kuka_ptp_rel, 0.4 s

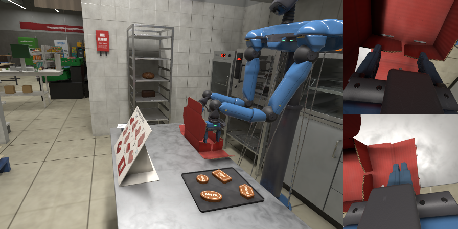R joints 16 -8 113 5 -74 -20, 486 -313 903, 52 -6 -85, 4 -100 9, 4. L joints -22 15 87 0 -102 -68, 497 45 881, 1 0 -100, -100 1 -1, 76. Torso joints 747. Base. Camera 1104 1058 1398, -30 -91 -30, -95 30 4

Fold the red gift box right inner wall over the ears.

R: PTP_REL {A1 7.49, A2 3.79, A3 -12.18, A4 0.79, A5 6.72, A6 -6.80}
R: GRIP(7.0)
L: PTP_REL {A1 0.02, A2 -0.04, A3 0.07, A4 0.01, A5 -0.01, A6 -0.02}
L: GRIP(75.3)
